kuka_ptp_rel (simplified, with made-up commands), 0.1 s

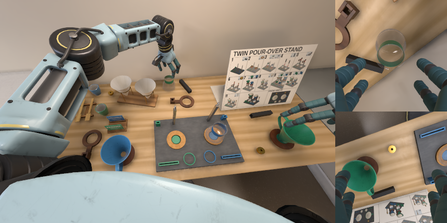R joints 84 88 -63 120 100 -108 -57, 364 -378 1021, 0 0 -100, 0 100 0, 112, tips 19 -66 131, 19 66 131, -19 66 131, -19 -66 131. L joints 98 14 -109 49 -74 71 95, 649 114 915, 17 -9 -98, 48 88 0, 71, tips 19 44 131, 19 -44 131, -19 -44 132, -19 44 131. Torso joints 648. Base. Head 12 57. Camera 122 13 1334, 53 11 -84, 20 -98 0

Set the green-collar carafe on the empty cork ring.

L: PTP_REL {A1 -0.13, A2 0.03, A3 -0.01, A4 -0.04, A5 -0.05, A6 -0.11, A7 -0.05}
L: GRIP(71.4)
